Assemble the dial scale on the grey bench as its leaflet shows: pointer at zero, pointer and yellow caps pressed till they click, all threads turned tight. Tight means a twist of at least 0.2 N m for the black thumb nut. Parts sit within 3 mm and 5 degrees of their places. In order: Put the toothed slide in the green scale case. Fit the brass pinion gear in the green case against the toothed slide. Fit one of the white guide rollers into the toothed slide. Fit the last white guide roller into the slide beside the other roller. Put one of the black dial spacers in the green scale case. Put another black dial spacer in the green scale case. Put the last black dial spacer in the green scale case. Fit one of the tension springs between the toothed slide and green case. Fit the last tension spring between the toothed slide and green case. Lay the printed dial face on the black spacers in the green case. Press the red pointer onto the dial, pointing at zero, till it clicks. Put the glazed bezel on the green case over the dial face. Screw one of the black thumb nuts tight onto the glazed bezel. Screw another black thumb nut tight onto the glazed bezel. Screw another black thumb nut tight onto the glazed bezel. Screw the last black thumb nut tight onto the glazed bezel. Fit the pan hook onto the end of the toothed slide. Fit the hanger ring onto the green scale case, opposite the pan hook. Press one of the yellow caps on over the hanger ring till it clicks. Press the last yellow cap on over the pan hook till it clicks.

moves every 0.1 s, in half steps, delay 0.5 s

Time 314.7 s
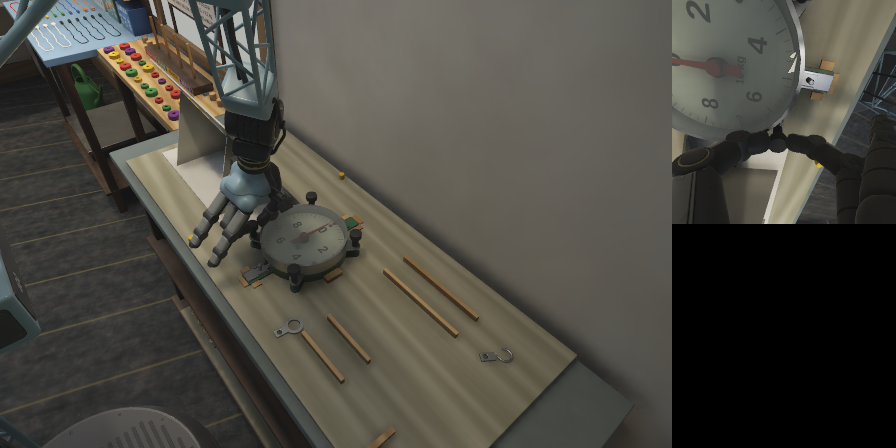C543 R455661414485599505431493428017t500472659i530612667m500512661r470615665e463493351

Ri500496502r500492504
Ri500496502r500495502
Ri500496502m500473481r500497501
Ri500496502r500497501
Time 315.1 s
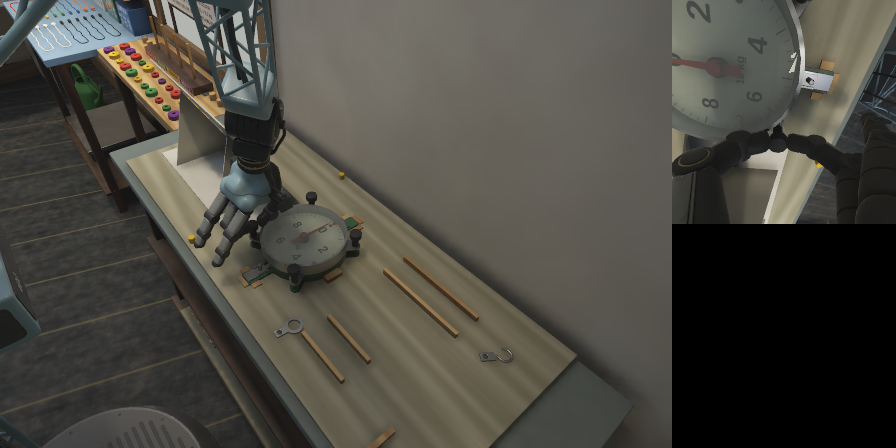C543 R455661414485599505431493428016t500472659i530605672m500512661r470605671e463493351

hold
hold
R498502499t500512495m500483490
R498500499t500502499i500501500m500497498r500501500
R498498499t500499500m500501500
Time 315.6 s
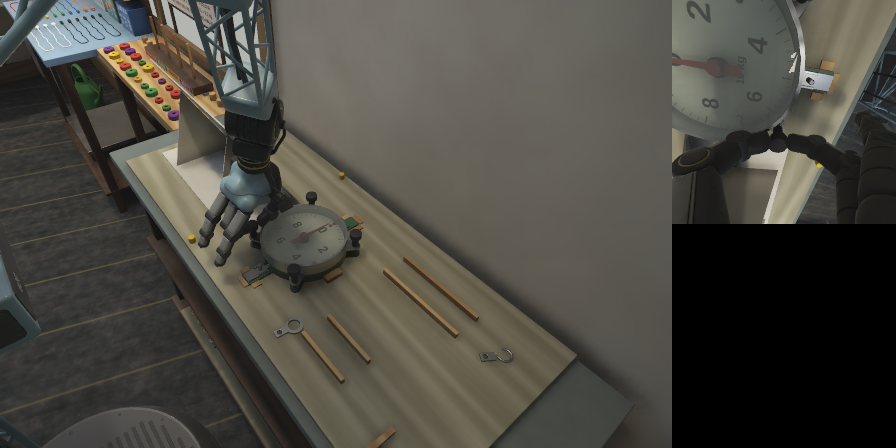C543 R455661414485599505431493428017t500472659i530598675m500512661r470596676e463493351

hold
Rt500499500m500502500
Rt500498499m500502500
Rt500495499m500505500
Rt500494499i500511493m500510500r500513493
Rt500498499i500518489m500510499r500517490
Rt500502500i500518488r500520487
Rt500504500i500513490r500514490
Rt500505500i500510492r500512491
Rt500504500i500507494
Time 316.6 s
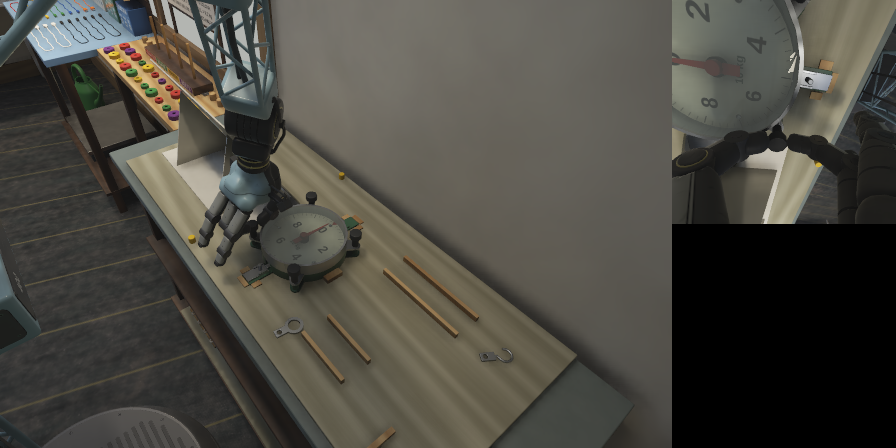C543 R455661414485599504431493428024t500468658i530599675m500515661r470597676e463493351

R500502500t500504500r500505496
R500504500500498500500t500504500i500501499
R498506499t500501500i500502498m500497500
Rm500495500
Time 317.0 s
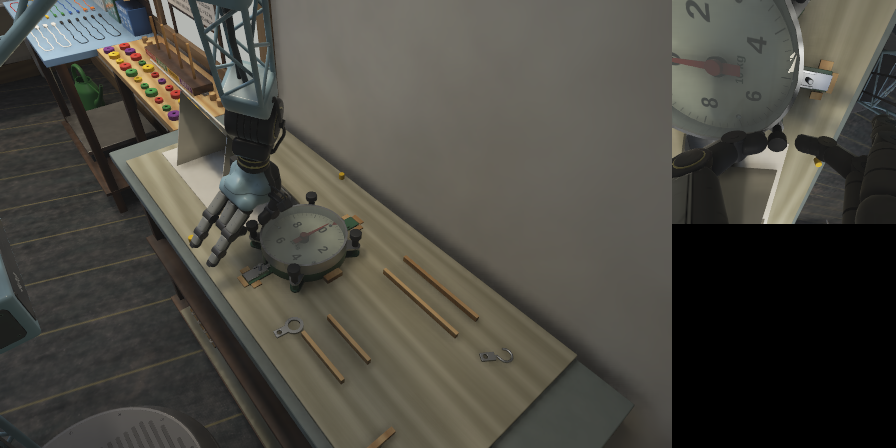C543 R455660414485599504431493428032t500468658i530617663m500524660r470617664e463493351

Rm500495500
Rm500495500
Rm500495500
Rm500495500
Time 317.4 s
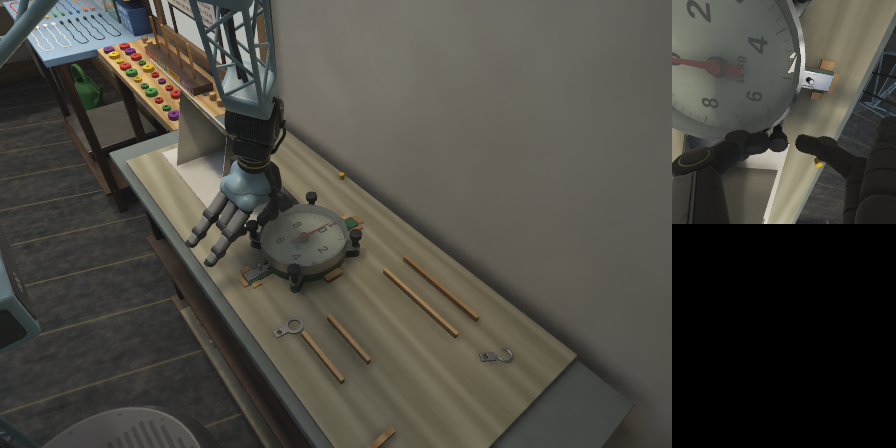C543 R455661414485599504431493428029t500471658i530622660m500524660r470624657e463493351

Rm500495500
Rm500495500
Rm500495500
Rm500495500
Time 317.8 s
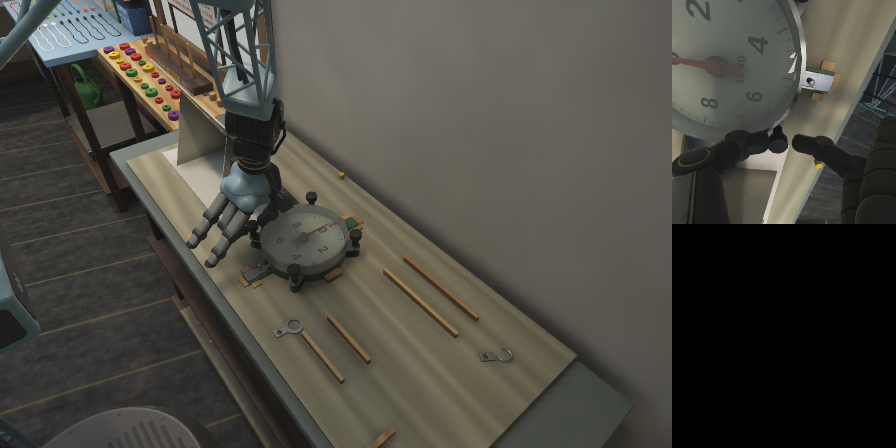C543 R455661414485599504431493428024t500471658i530622660m500518660r470624658e463493351

Rt500503500m500499500
Rt500508497i500501499m500493495r500499501
Rt500515494i500498501m500484489r500496504
Rt500520491i500494505m500476483r500492507
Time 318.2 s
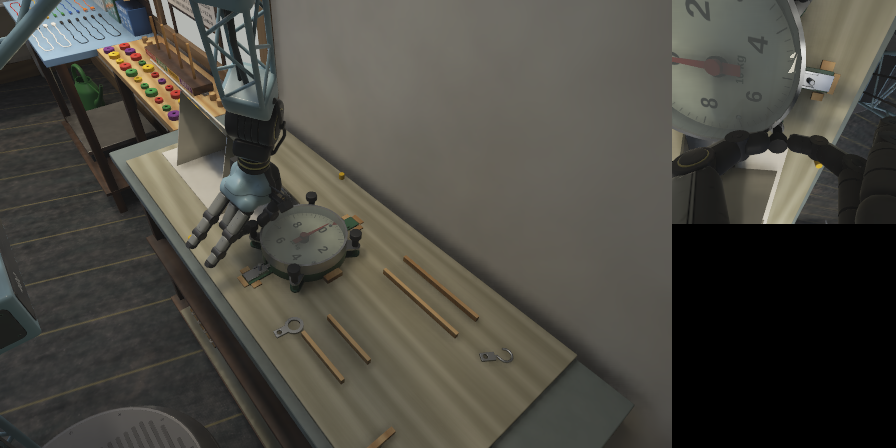C543 R455661414485599504431493428018t500471658i530622660m500513660r470624658e463493351

Rt500519491i500493506r500491507
Rt500520490i500494504m500474482r500492506
Ri500495504r500492506
Ri500495503r500492505
Ri500493504r500492505
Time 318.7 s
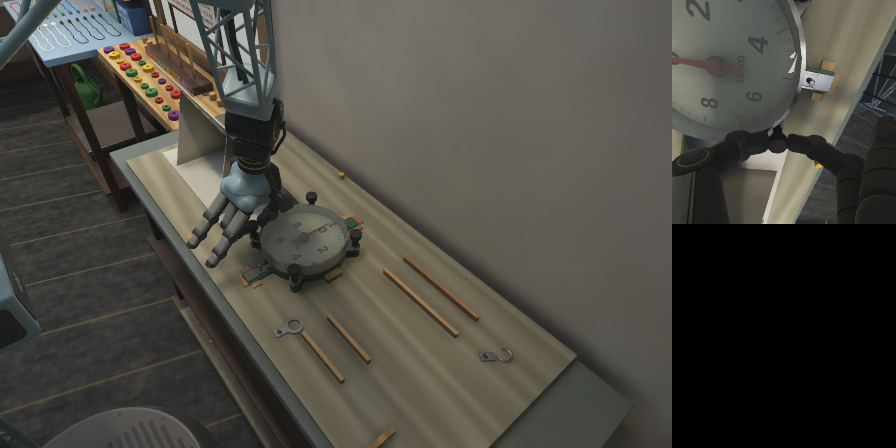C543 R455661414485599504431493428017t500472659i530617664m500512661r470621661e463493351

hold
Ri500494503r500494503
R499504497i500494503r500494503
hold
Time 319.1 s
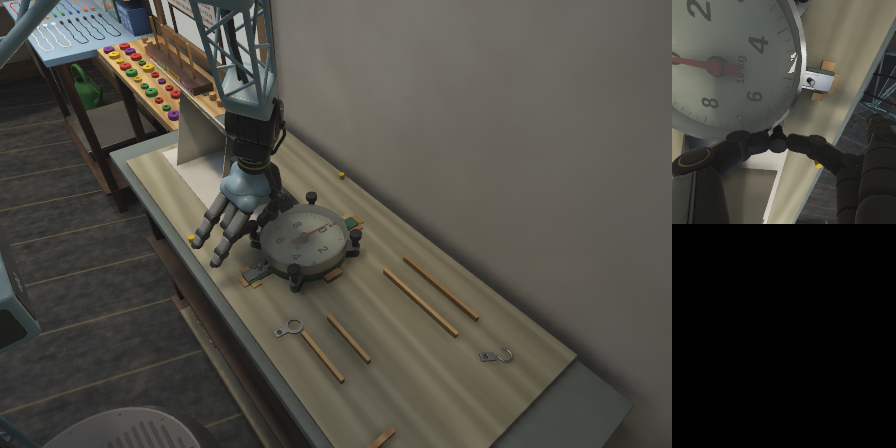C543 R455661414485599505431493428017t500472659i530610669m500512661r470611668e463493351

Ri500494503r500494503
hold
hold
R496504498499526502500i500497501r500497501e489490517
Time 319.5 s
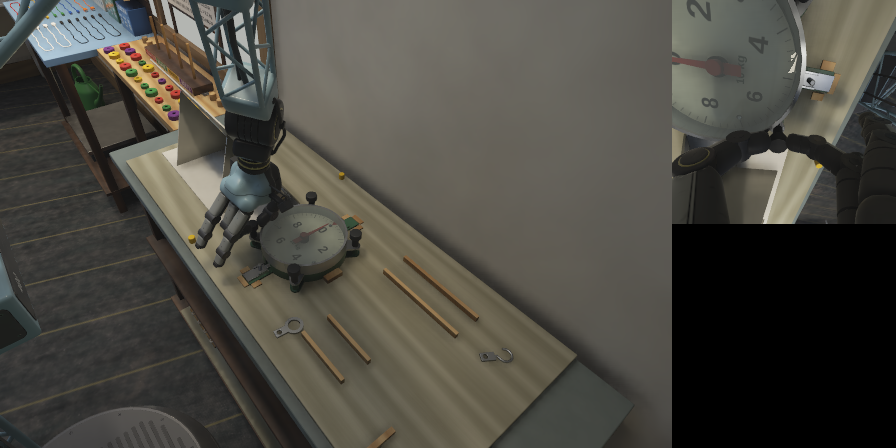C543 R455661414485599505431493428017t500472659i530602673m500512661r470602673e463493351

R496504498499552502500
R498504499498566499500
R498504499498570499500
R499504502500570500500
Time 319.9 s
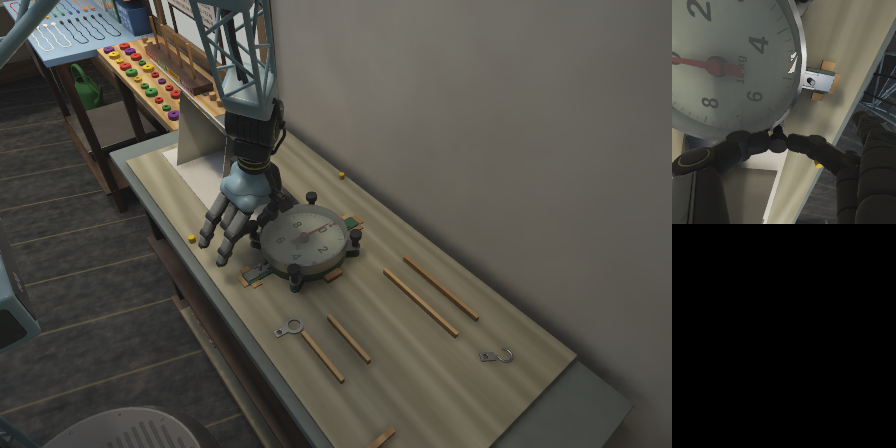C543 R455661414485599505431493428017t500472659i530597676m500512661r470597676e463493351

R500504504500570500500
R501502509500570500500t500516492m500473483
R497500507499568502500t500512495m500485492
R499500508500568500500t500512496
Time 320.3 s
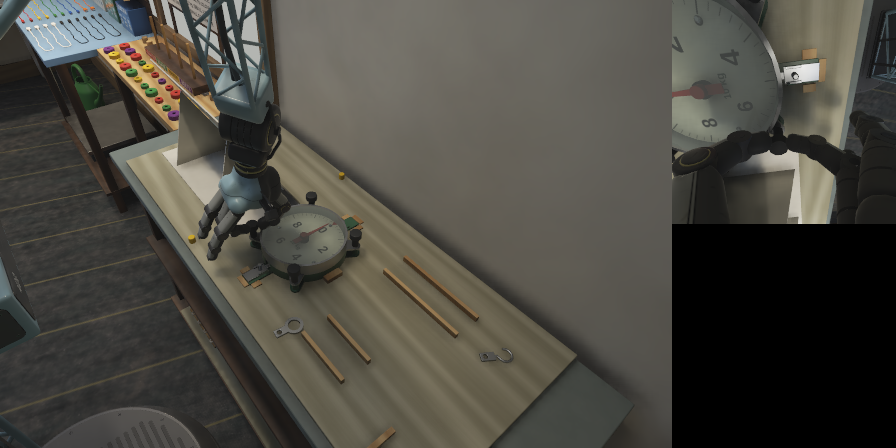C543 R455661413488599510408493462014t500474659i530594676m500512660r470595676e457488357

R501500509500564500500t500513495m500484491
R501502509498540499500t500514494
R502502510498516499500
Rt500515493
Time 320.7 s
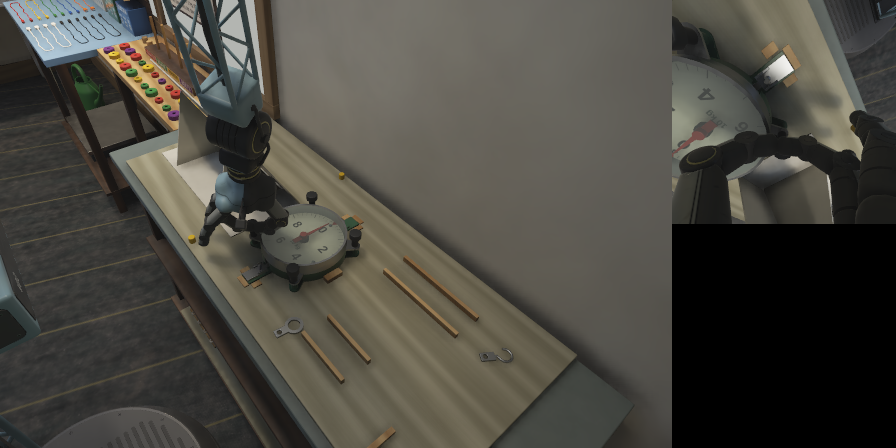C543 R455662413494599515401492512000t500482655i530594676m500500654r470595676e450484364

Rm500484489
R499500502500500500500t500514493
Rt500513493m500485489
R499502502
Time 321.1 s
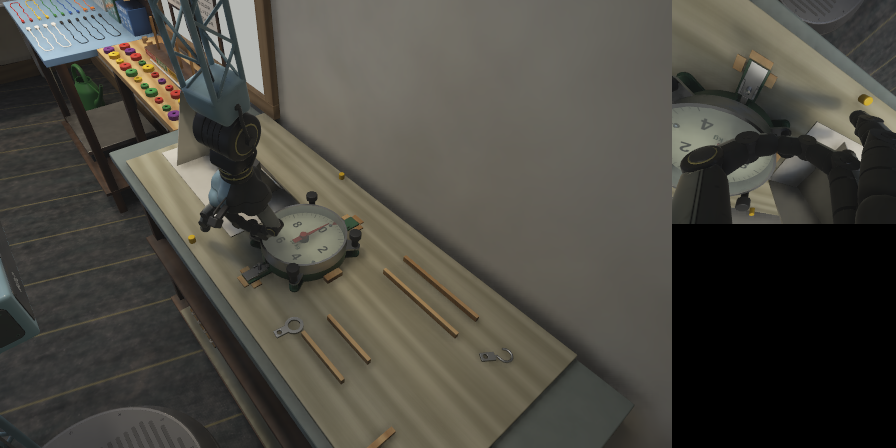C543 R455661413498599516409492541000t500483656i530594676m500500656r470595676e445482370

Rt500512492m500486488
Rt500511492
R501500503t500509493i500502499m500489490r500501499
R501496503t500501497i500512494m500501497r500512494
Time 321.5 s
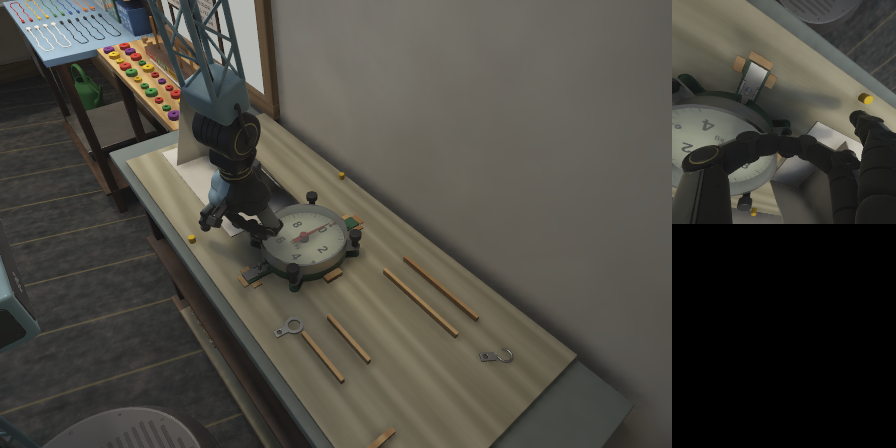C543 R454661413498599516409492542000t500484656i530594676m500501656r470595676e445482370

R501494503t500490501i500520488m500519503r500517491
Rt500485503i500525484m500527506r500523486
Rt500487503i500519487m500524506
Rt500493502i500513490r500514489
Rm500506502
Rt500500501m500500501
